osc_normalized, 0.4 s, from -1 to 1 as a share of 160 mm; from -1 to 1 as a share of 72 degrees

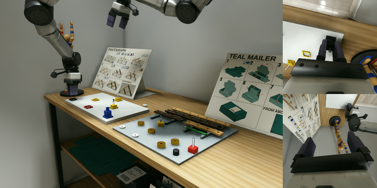R 494 237 396, 15 35 -93, -85 53 6, 94. L 418 471 56, -14 2 -99, 77 63 -10, 21. Camera -702 146 336, 97 -3 -25, -3 -100 -1

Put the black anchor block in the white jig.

[0.000, 0.000, 0.000, 0.000, 0.000, 0.000, -1.00, -0.004, 0.001, -0.059, -0.007, 0.001, 0.000, 1.00]
